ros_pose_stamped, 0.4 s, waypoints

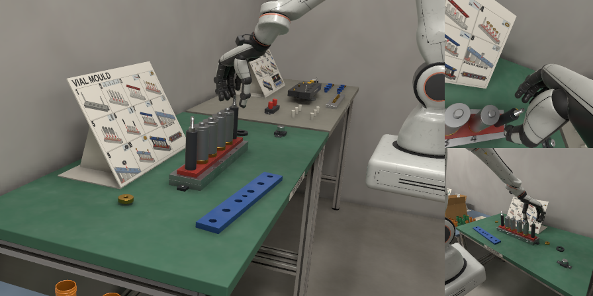R 636 -15 176, 2 -7 -100, 90 -44 5, 68, tips 21 22 176, 30 111 178, 6 111 178, -18 112 173, -39 114 156. Base. Camera 63 1378 480, 38 -88 -30, -91 -41 5
pose: {position: {x: 0.6362, y: -0.0151, z: 0.1761}, orientation: {x: 0.847, y: 0.530, z: -0.011, w: 0.036}}
gripper: {position: 0.0682}
thumb: {thumb_x: 0.0215, thumb_y: 0.0217, thumb_z: 0.1764}
index: {index_x: 0.0302, index_y: 0.1113, index_z: 0.1783}
middle: {middle_x: 0.0055, middle_y: 0.1110, middle_z: 0.1779}
ring: {ring_x: -0.0176, ring_y: 0.1116, ring_z: 0.1726}
little: {little_x: -0.0395, little_y: 0.1145, little_z: 0.1555}
base: {forward: 0.0000, left: 0.0000, turn_left: 0.000}

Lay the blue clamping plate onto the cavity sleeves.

pose: {position: {x: 0.5996, y: 0.0502, z: 0.2141}, orientation: {x: 0.826, y: 0.562, z: -0.011, w: 0.028}}
gripper: {position: 0.0681}
thumb: {thumb_x: 0.0215, thumb_y: 0.0216, thumb_z: 0.1764}
index: {index_x: 0.0298, index_y: 0.1108, index_z: 0.1778}
middle: {middle_x: 0.0058, middle_y: 0.1107, middle_z: 0.1778}
ring: {ring_x: -0.0176, ring_y: 0.1110, ring_z: 0.1726}
little: {little_x: -0.0395, little_y: 0.1147, little_z: 0.1555}
base: {forward: 0.0000, left: -0.0002, turn_left: 0.000}
